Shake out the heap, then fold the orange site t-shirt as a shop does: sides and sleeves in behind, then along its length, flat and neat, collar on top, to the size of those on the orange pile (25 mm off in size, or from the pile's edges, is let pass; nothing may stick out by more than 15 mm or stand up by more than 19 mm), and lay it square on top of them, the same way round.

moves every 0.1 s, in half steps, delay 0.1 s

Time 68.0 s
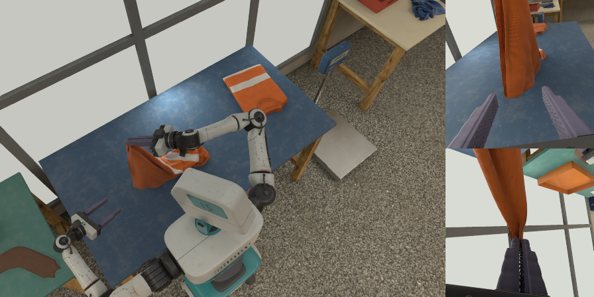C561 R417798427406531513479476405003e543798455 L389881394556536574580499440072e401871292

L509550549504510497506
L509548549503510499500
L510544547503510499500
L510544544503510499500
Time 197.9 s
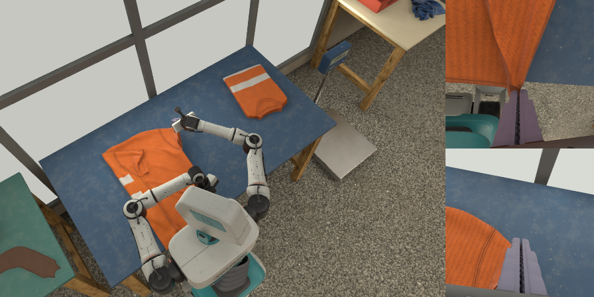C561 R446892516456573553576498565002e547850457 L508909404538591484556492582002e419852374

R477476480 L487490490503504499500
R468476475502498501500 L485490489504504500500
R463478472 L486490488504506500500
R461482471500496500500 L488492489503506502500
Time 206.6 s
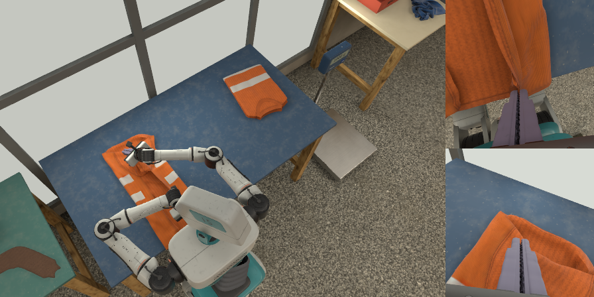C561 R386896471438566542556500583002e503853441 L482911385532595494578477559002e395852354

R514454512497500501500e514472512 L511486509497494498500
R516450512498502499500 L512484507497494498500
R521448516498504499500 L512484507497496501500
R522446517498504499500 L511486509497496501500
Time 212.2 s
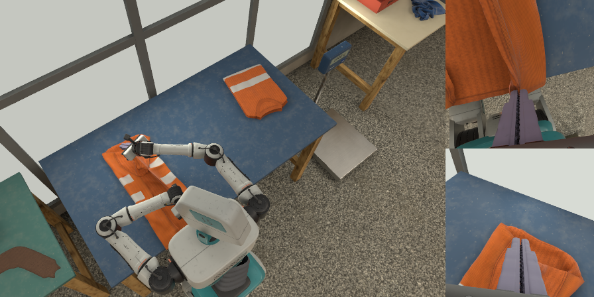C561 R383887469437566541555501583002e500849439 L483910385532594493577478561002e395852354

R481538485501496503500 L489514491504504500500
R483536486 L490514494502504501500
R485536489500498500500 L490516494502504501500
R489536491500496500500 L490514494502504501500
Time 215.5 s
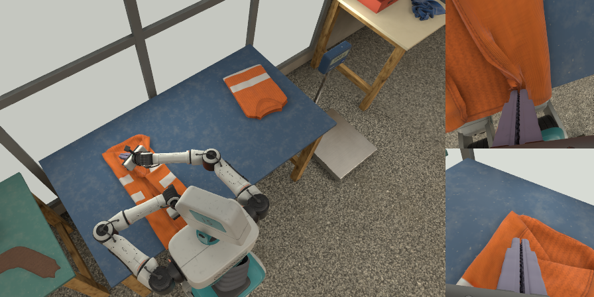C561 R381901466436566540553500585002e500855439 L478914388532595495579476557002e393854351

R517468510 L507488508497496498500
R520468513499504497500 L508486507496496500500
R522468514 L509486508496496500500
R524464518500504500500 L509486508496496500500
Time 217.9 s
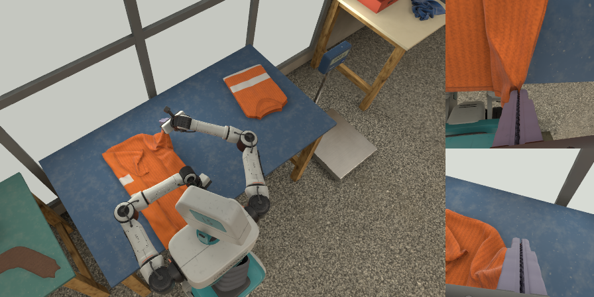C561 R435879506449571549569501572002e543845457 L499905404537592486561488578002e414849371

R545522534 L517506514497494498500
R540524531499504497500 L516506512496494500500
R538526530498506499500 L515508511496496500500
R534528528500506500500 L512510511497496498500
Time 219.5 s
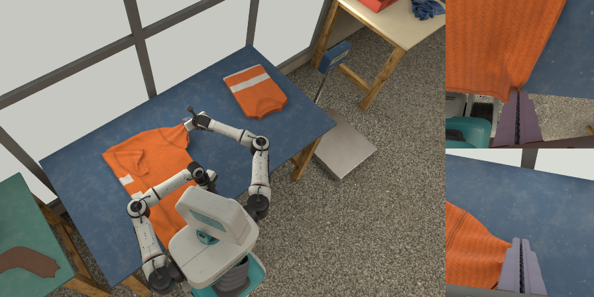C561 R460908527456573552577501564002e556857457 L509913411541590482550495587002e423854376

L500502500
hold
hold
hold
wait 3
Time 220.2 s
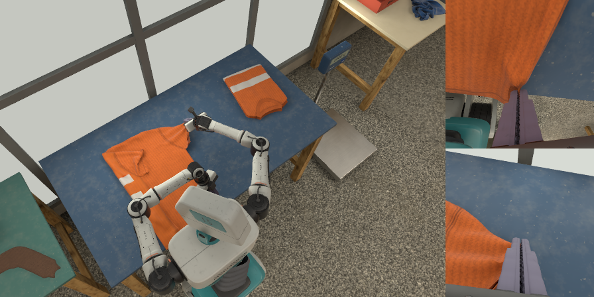C561 R460910528456573552577501564002e556857457 L509913411541590482550495587002e423854376

hold
R498488495 L500496500
R495476488500498500500 L499494497
R494472485 L497494496500502500500
R494472485 L497494496
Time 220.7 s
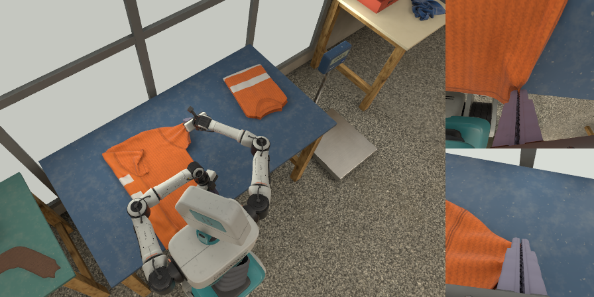C561 R460906526455573552576501565002e557856457 L508912411540590482550495586002e423854375

R493470484500498500500 L497492496502502501500
R491468483 L497492496502502501500
R490468481500498500500 L496492495502502501500
R487468479500498500500 L494492494500504500500
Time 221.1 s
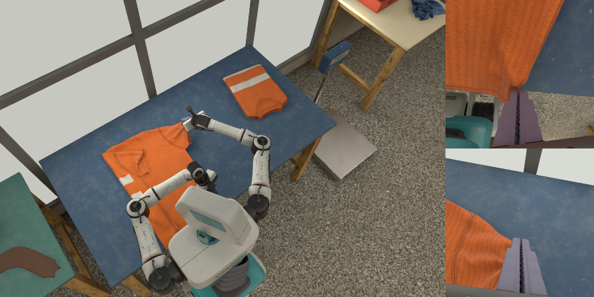C561 R458899522455573552575500566002e557853457 L508911410540590482552494585002e422853375

R487468479500498500500 L494492494500504500500
R482468479500498500500 L496490495502502501500
R482468479500496500500 L495490493502502501500
R479468477 L493492492502504501500
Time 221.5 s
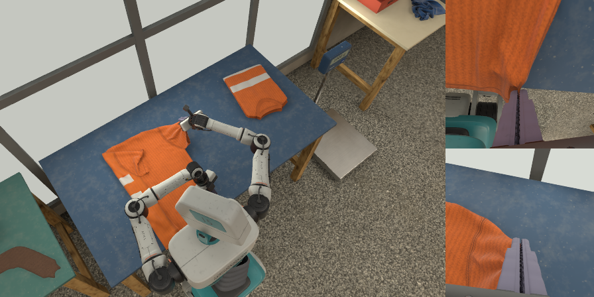C561 R454892517454573551574500567002e556851457 L506909409539590482554493584002e421852375

R479470477502498501500 L493492492503504499500
R477472476502498501500 L492490493503504499500
R473472475502496501500 L491490492502504501500
R468472475500496500500e482482499 L488490489502504501500
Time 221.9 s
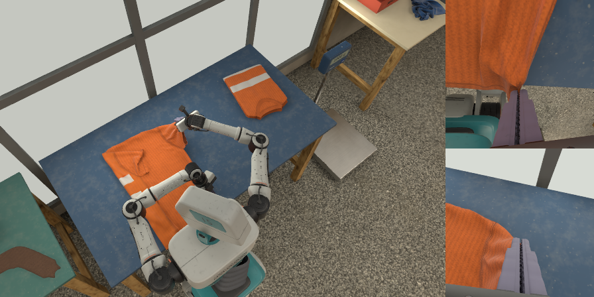C561 R449885512452572551572500569002e553848457 L505907407538591483556492582002e419850374

R466472474499496502500 L486490488504504500500
R465472473501496503500 L485488489504506500500
R461474471502496501500 L484490488503506502500
R459478470502496501500 L485492487502504501500
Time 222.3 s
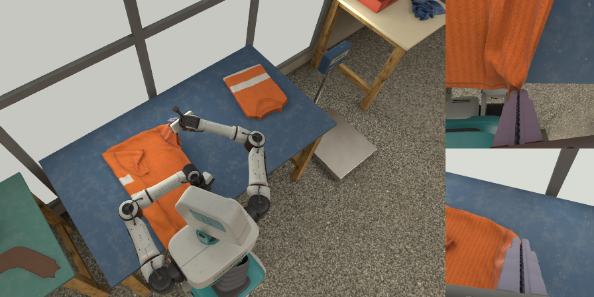C561 R441879506450571549570500571002e547845457 L501904405537592484560490580002e415849372

R458484469502496501500 L483494486503504499500
R456490468502496501500 L483496486504506500500
R457494467502496501500 L482498487504506500500
R457496467501494503500 L483498486503506502500
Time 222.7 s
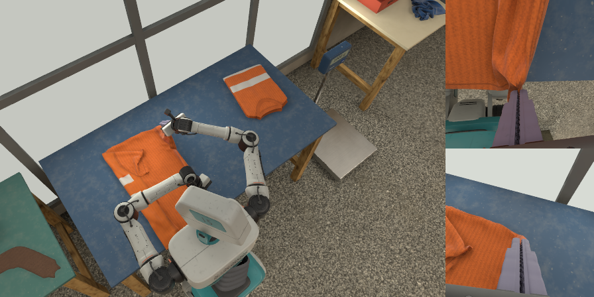C561 R431877499448570549568500573002e540844456 L498903402537592486563487577002e411848369

R455498466 L481500485503506502500
R452500464500496500500 L481500485504506500500
R450498463502494501500 L481500485503506499500
R452498464 L481500485502506501500
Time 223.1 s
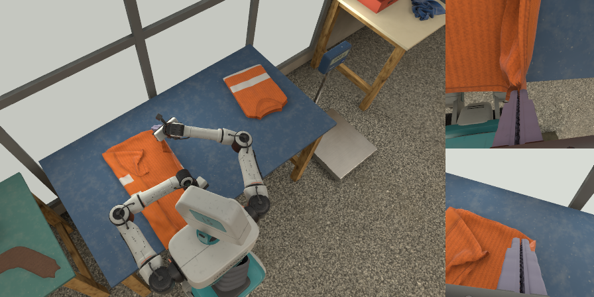C561 R421876491445569547565500576002e531844455 L493903398536593487566485574002e407848366

R453500465501496503500e465494489 L483500486503506502500
R454500463502494501500e463494488 L481500485504506500500
R456502464502494501500e461496487 L481502485504506500500
R455508466 L483504486504506500500
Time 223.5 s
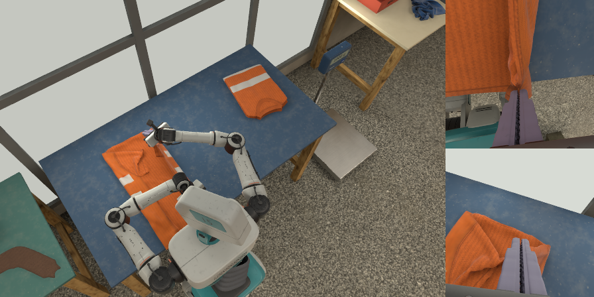C561 R411877483443569545562500578002e523843452 L489904395535593489569483570002e403848363

R455514466501496503500 L482506487504506500500
R455520466501494503500 L482508487504504500500
R456526468 L483510486503506502500
R459530468500494500500 L485512487503506502500
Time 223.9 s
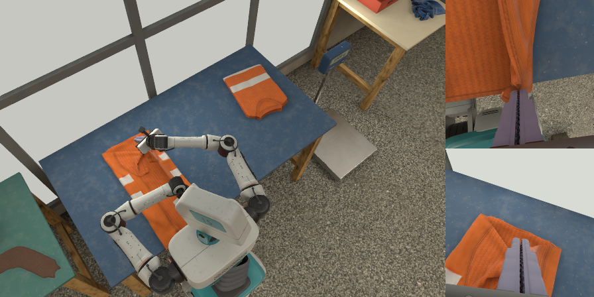C561 R401881476441568544560500580002e515845449 L485905392534594490572481567002e399849359

R464528471502494501500 L485512489504506500500
R468528475501496503500 L487512490504506500500
R472530477501496503500 L489512491
R473528478502496501500 L489512491502504501500
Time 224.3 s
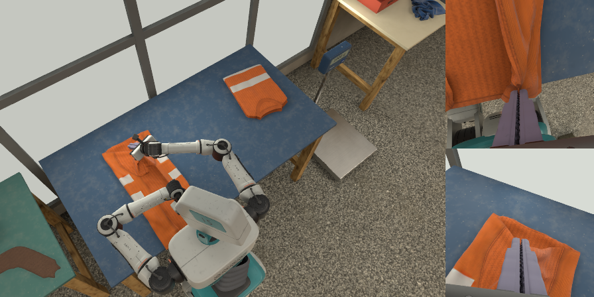C561 R393887470439567542557500582002e509848446 L482908390533594492575479563002e397851356

R474528481502496501500 L490512494504506500500
R476530482500496500500 L491512495504506500500
R479532484499496502500 L492512493504504500500
R481530485501496503500 L491512495
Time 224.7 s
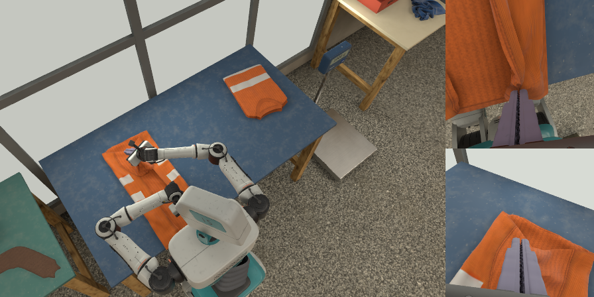C561 R388894466437566541555500584002e505852443 L480911389533594493577478560002e395852354

R483530486502496501500 L493512496502504501500
R485528489 L494512494502506501500
R491528492500496500500 L494512494504504500500
R492526493 L493512496504502500500
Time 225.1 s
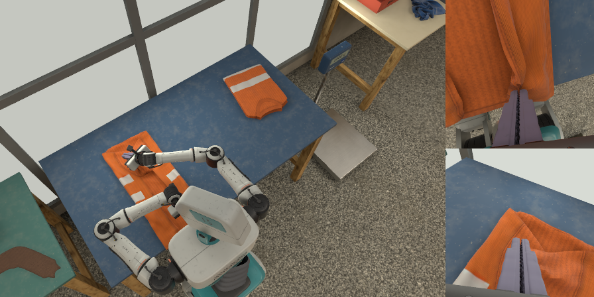C561 R385900464436566540553500585002e503855441 L479913387532595495579477557002e393853352

R492524493502498501500 L495510497502504501500
R494526494502498501500 L496510495502504501500
R496524495 L495510497
R495522497499496502500 L495510497503502499500
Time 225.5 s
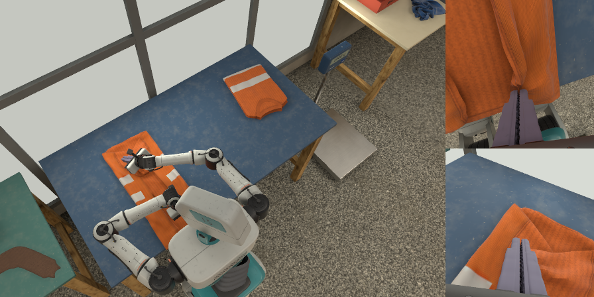C561 R383906462435565539552500586002e502858440 L478916387532595496580476555002e392855351

R495522497 L495510497
R497522498500498500500 L495508497502504501500
R497518496 L497508496
R497516496502498501500 L497508496502502501500
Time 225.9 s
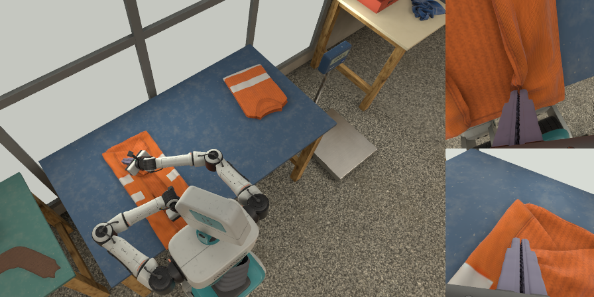C561 R382910462434565538550500587002e502861440 L477918386531595496581475553002e392856349

R497516496 L497508498
R498516499500498500500 L497508498503502499500
R498516499500498500500 L497506496
R500514500 L497506498502502501500
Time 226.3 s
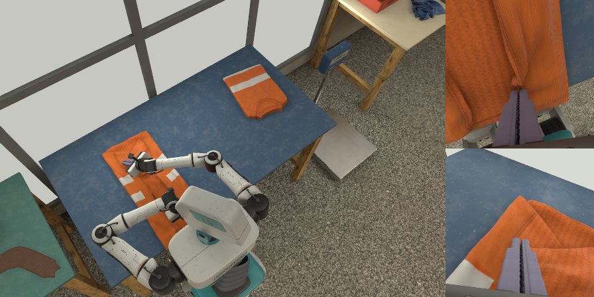C561 R382914461434565538549500587002e502863439 L476919385531595497582474552002e391857348

hold
hold
R500500500
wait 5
R496502495 L496500495
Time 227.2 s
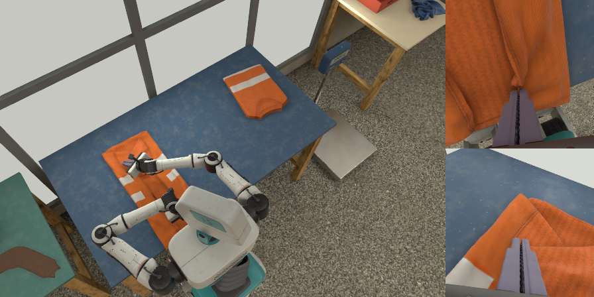C561 R382915461434565538549500587002e502863439 L476920385531595497582475551002e391857348

R493504492499498502500 L491502491
R492504489 L490502490501502498500
R493502492 L491502491
R495502493 L494500494
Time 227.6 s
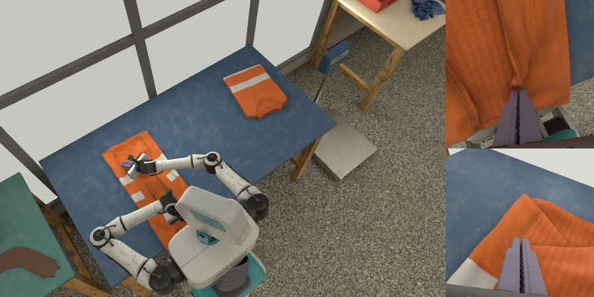C561 R380915460433564537548500588002e501864438 L474920384532595498582474551002e389857345

hold
R500500500
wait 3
R500500500500500500520 L500500500500500500520
hold
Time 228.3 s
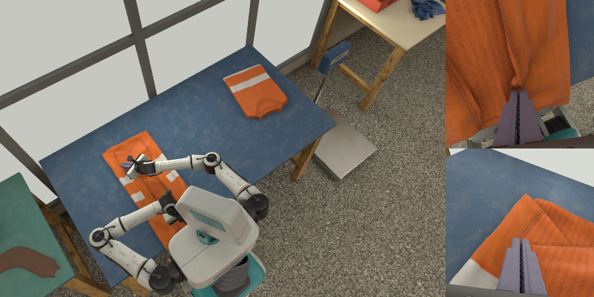C561 R380916459433564537548500588002e500864438 L474920383532595498582474551002e389857345

hold
hold
hold
hold
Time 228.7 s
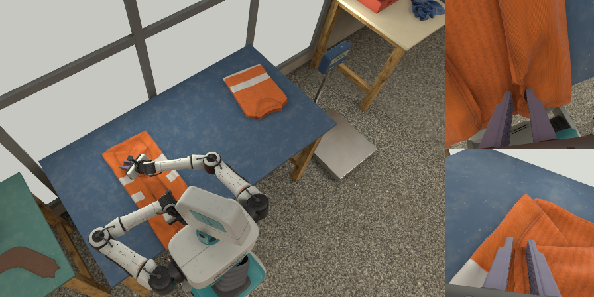C561 R380916459433564537548500588022e500864438 L474920383532595498582474551022e389857345

R500498500
L500498500
R500496500
R498496499 L497496498
R497496496 L492496493
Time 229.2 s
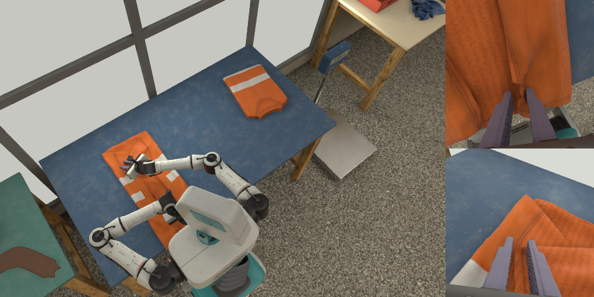C561 R380915459433564537548500588022e500864438 L473919383532595497582474551022e389857344

R497492494 L489496491
R497488494 L489494491
R502480492 L486486492
R508470491e506478510 L485476494
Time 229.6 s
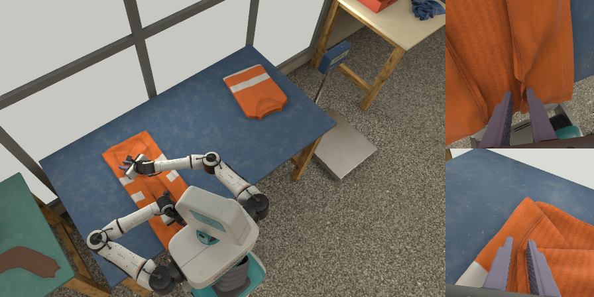C561 R380912457433564537548500588022e500862438 L471918381532595498582474551022e387856341

R515458490 L484464496
R523450488 L483456497
R534444489 L480448503
R538440489 L477446503
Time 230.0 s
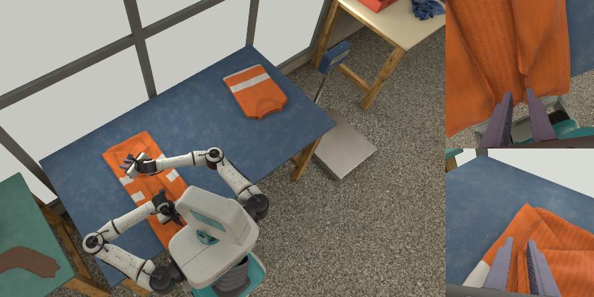C561 R385902455433564537548500588022e505856442 L467908381532595498582474550022e385851338

R537446491 L477452503
R532458495 L480464503
R520476497 L488480500
L496494500
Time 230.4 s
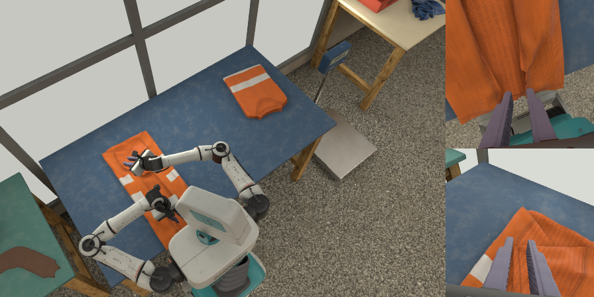C561 R392892454433564537548500588022e510852446 L463900381532595498582474551022e384847336

R500500500
hold
hold
R500492500e500488500 L500492500e500494500
R500478500e500474500 L500478500e501478503
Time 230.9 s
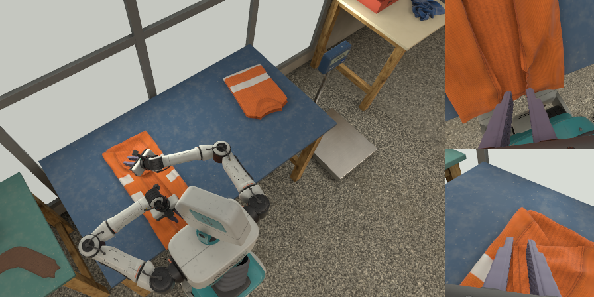C561 R392892454433564537548500588022e510851446 L463899381532595498582474551022e384846336

R500462500e500462500 L500462500e501462503
R500452500e500452500 L500452500e501450503
R500446500e500448500 L500446500e502448501
R500452500e500458500 L500454500e502456501
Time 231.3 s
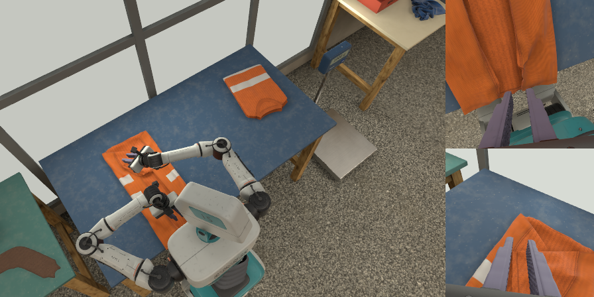C561 R392881454433564537548500588022e510841446 L463889381532595497582474551022e384836336

R500466500e500468500 L500466500e500468500
R499468502e500466500 L500468500e499468502
R500462500e500460500 L500460500e500460500
R500462500e500462500 L500462500e500462500
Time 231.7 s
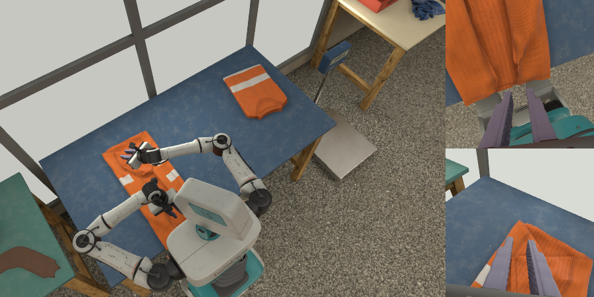C561 R392873454433564537548500588022e510833446 L463881382532595498582474551022e384828336

R500474500e500470500 L500476500e500470500
hold
hold
hold
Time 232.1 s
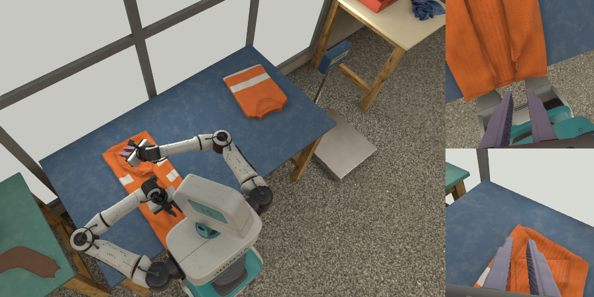C561 R392870454433564537548500588022e510829446 L463878381532595497582474551022e384825336

hold
hold
R513500498501498498500 L491498500502506501500
R526500499500494496500 L483500497503512502500
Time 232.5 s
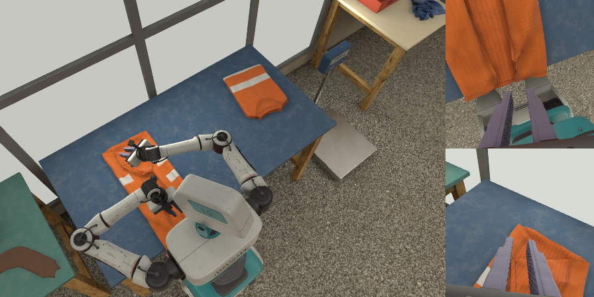C561 R393870453433564537548500588022e511829447 L462878381531595497583474549022e384825336

R533502498500492496500 L480500495503514502500
R534502496500490496500 L478500494505516503500
R536502493499490493500 L477500496507518504500
R538502494499490493503 L475502495507520504503
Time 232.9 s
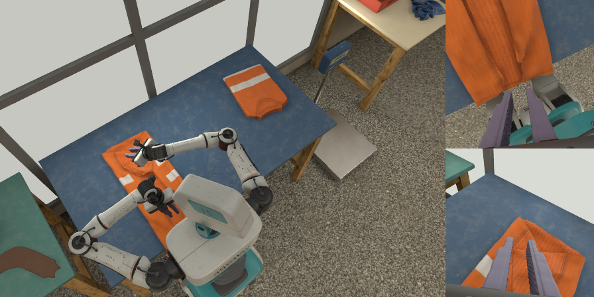C561 R400870453433567532542498591022e518828451 L457878381529596498589474537022e382825332

R540502495501490494500 L474504493505522503500
R542504494501490494500 L473504494506522501500
R545504493500488491500 L473502494508522502500
R545506493500488491500 L473502494509522505503
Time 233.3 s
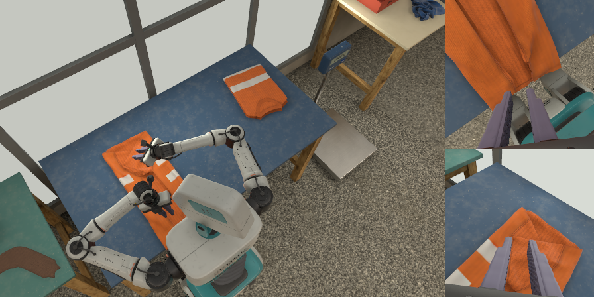C561 R410871451434570527534495594025e526827454 L451878379527596498594474520025e381826328

R546506491500488491500 L473504494509524505500
R549508491500486491500 L473506494507526504500
R550508489500486491503 L473506492507526504500
R550508489500486491500e543490508 L474506493509526505500
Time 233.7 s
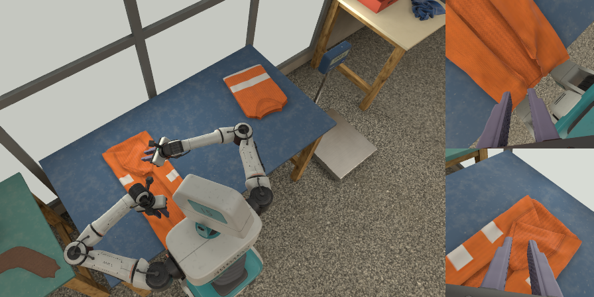C561 R420872449436574521524493597025e535827456 L445879378524597499597476500026e380827323

R551508487499486490500e538486505 L474506493510526503503
R551510487500486488505 L473508494510528503500
R549512486501486489500 L476508493509530505500
R550510484500486491500 L478508494510530506500
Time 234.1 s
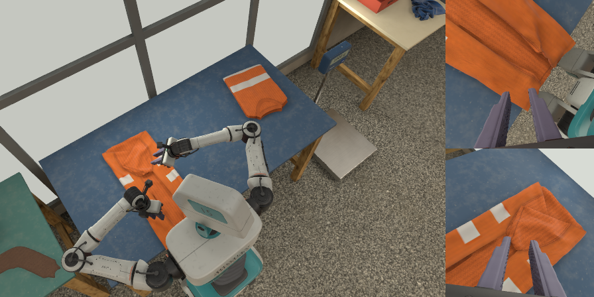C561 R431874446440579515513491599030e544825457 L440881376521598502595480478029e378829318

R549510482499484490500 L480508495511528504500
R546512483500484488500 L481510494510528503503
R545512482501484489500 L481510494509530505500
R546514480501484489503 L482510495510532506500
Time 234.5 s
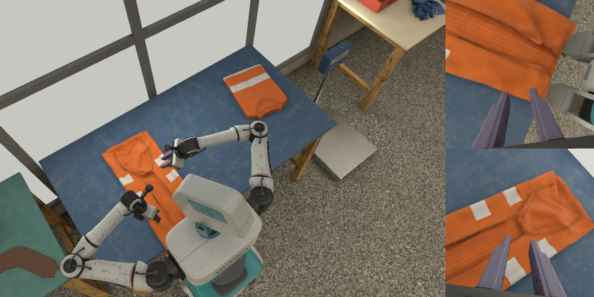C561 R442877442445583508500490600030e552825457 L435883375519598505588485455032e378830313

R544514479500484488500 L486510497510532506500
R541514475500484488504 L488512498511530504500
R540514474501484489500 L489512499511530504500
R537514475501484489506 L493510496509532505504
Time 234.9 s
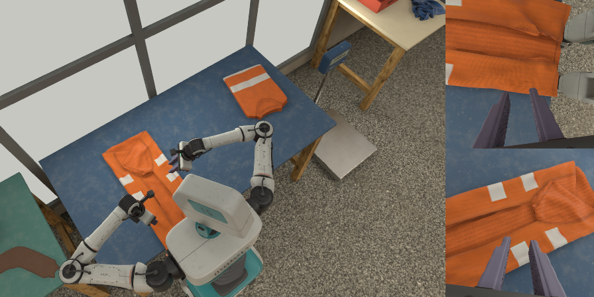C561 R451880437451587502487490599034e557825457 L432886375517598509575493435032e378832308

R534514473500484488500 L496510500509532505500
R534516473500484488500 L497512501510530503500
R531516469500486491500e507496499 L498512499508518502500
R529516468499488493500e505494498 L499512497
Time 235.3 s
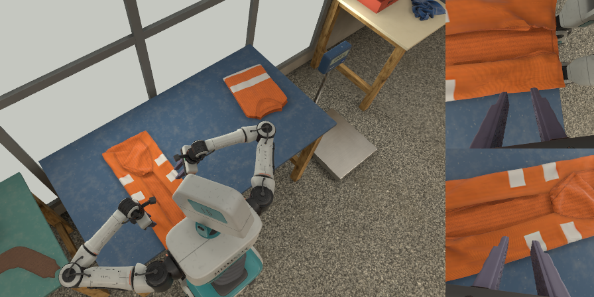C561 R459883430457590497475491596036e558825457 L432888374517598512561500420036e378833305

R527516469499490493500 L502514497500500500500e501498498
R526518471499490493500 L504516497
R527520469499488493500 L504516497
R527522469499490493500 L506518494
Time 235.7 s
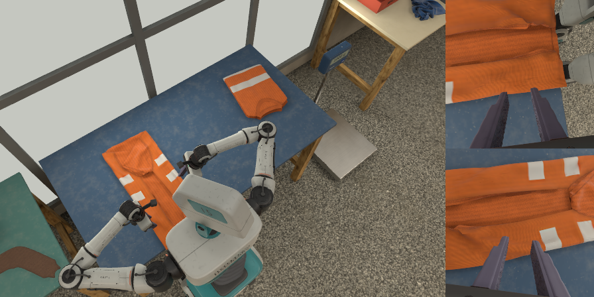C561 R464887424462592494466493594036e559825457 L432891374516598512560500420036e378834305

R527524469499490493500 L507518492
R525524468499490493500 L507520492498500499500
R524524470499490493500 L508520493
R522526469499490493500 L508520493
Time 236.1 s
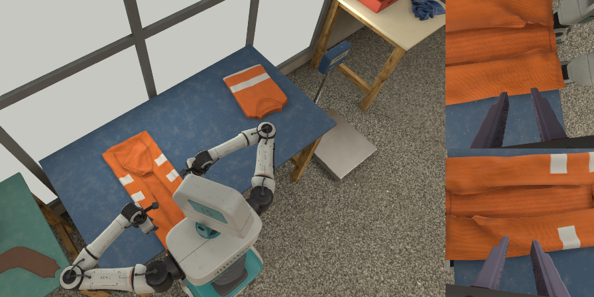C561 R470892417468594491459495591036e559827457 L434896372517598512560499420036e378836304

R522526469501490494500 L512520491
R522524469501490494500 L512520491
R520524472499492493500 L512520491
R520526472498492495500 L511522492
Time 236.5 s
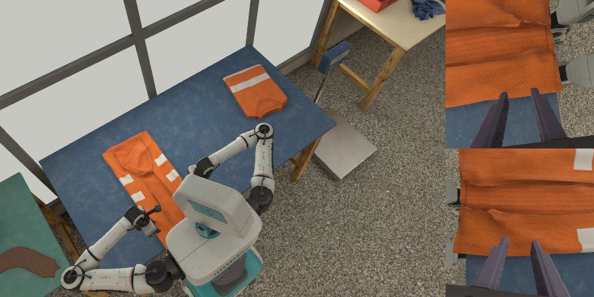C561 R475898410473596489453496588036e556829457 L436900370517598512560499420036e378838304

R518526471500492496500 L514522492
R517524473500492496500 L516520493
R517524473498492495500e482502499 L516520493
R516524475500492496500e484502500 L515518494
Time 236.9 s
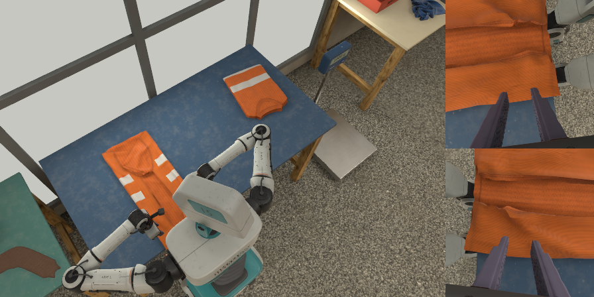C561 R479904404478597488447499585036e554831457 L440905369517598512560499420036e378841304

R514522476500492496500e484508500 L513518493
R514520476500494496500e482512499 L516518493
R514520478500494496500 L515518494
R512518479500494496500 L514514496498500499500
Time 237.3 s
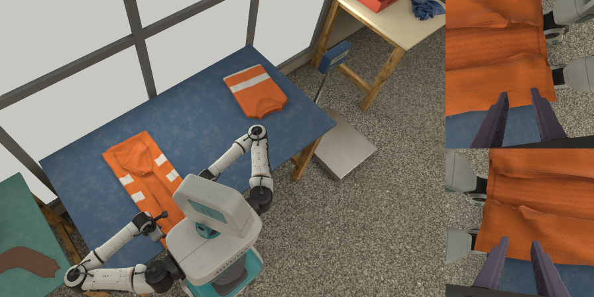C561 R482908399481597487443500582036e550833457 L443909367517598512560499420036e379843305

R511518481500494496500 L514514496
R510516483499496497500 L511512497
R506508490 L508506498
L503502499
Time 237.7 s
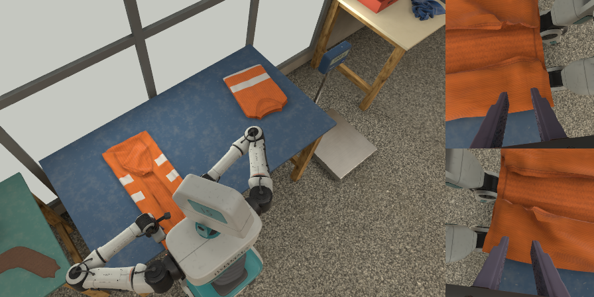C561 R484911395484598486440501580036e548835457 L445911367517598511560498420036e379845307

R500500500
hold
R498502499 L500502500
R498508495 L503508499
R499516490 L506516497502500501500
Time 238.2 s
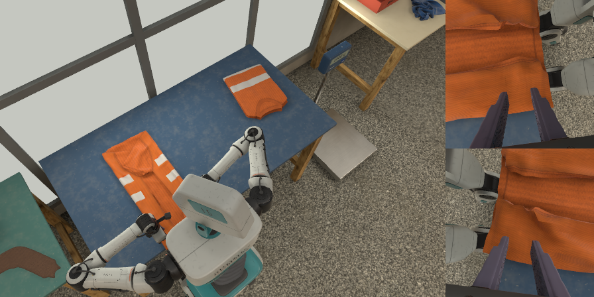C561 R483912395484598486440501580036e547836457 L445912366517598511560498420036e380846307

R498522487503498499500 L509524496
R496524486 L511526497502502501500
R496524486 L511524497
R497520489 L508518498503500499500
